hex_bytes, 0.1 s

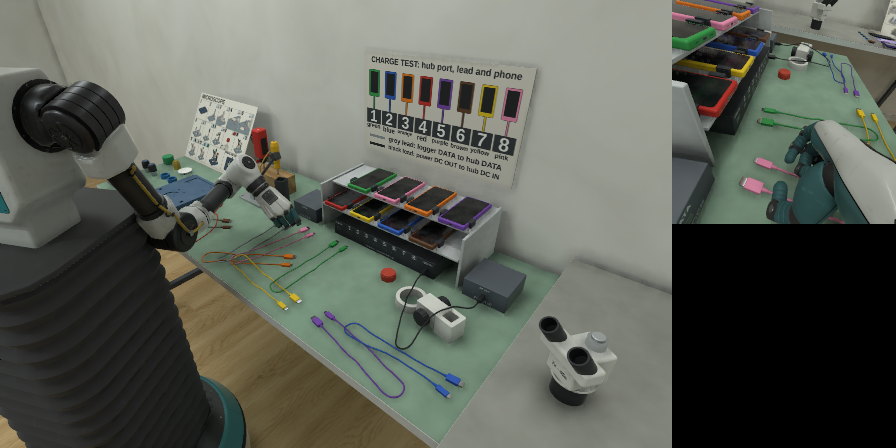R -151 640 1058, 36 90 25, 57 0 -82, 13, tips 18 27 107, 17 67 107, 6 44 74, -10 41 66, -22 39 59. Base. Camera 1442, -2 52 85, 100 4 0

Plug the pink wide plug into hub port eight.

7EC7F2816800800800DD1800800800800800800800800800800800800800800800800800800
